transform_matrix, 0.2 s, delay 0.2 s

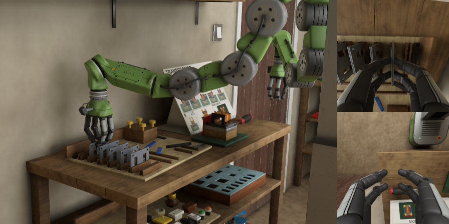R 333 -496 136, 0 0 -100, 0 100 0, 22, tips 18 -19 146, 18 19 147, -18 19 147, -18 -19 146. L 588 376 71, 0 -1 -100, 100 6 0, 0, tips 18 6 145, 18 -8 146, -18 -7 146, -18 7 146. Base. Camera -526 1487 536, 58 -78 -22, -80 -60 2
right matrix: -1.000 -0.005 0.002 0.333 -0.005 1.000 0.001 -0.496 -0.002 0.001 -1.000 0.136; gripper: 0.022; thumb: 0.018 -0.019 0.146; index: 0.018 0.019 0.147; middle: -0.018 0.019 0.147; ring: -0.018 -0.019 0.146
left matrix: -0.063 0.998 -0.002 0.588 0.998 0.063 -0.006 0.376 -0.006 -0.003 -1.000 0.071; gripper: 0.000; thumb: 0.018 0.006 0.145; index: 0.018 -0.008 0.146; middle: -0.018 -0.007 0.146; ring: -0.018 0.007 0.146
base: 0.000 0.000 0.000

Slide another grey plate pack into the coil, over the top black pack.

left matrix: -0.072 0.997 -0.002 0.589 0.997 0.072 -0.005 0.376 -0.005 -0.003 -1.000 0.099; thumb: 0.018 -0.022 0.126; index: 0.018 0.034 0.113; middle: -0.018 0.034 0.114; ring: -0.018 -0.034 0.115
